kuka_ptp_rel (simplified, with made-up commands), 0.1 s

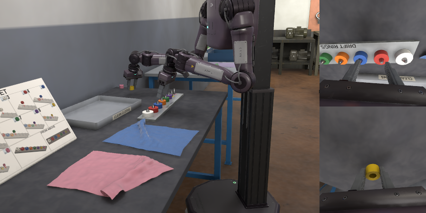R joints 11 17 6 84 3 -85 52, 535 -436 852, 16 -30 -94, 89 46 0, 32. L joints -7 6 -33 118 -25 -89 26, 379 -10 900, 29 -18 -94, 53 85 0, 58. Torso joints 803. Base. Camera 517 1521 1280, -8 -96 -28, -100 9 -3

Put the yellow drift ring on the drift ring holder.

R: PTP_REL {A1 -2.39, A2 -0.04, A3 0.03, A4 4.14, A5 0.64, A6 -1.95, A7 0.49}
R: GRIP(1.5)
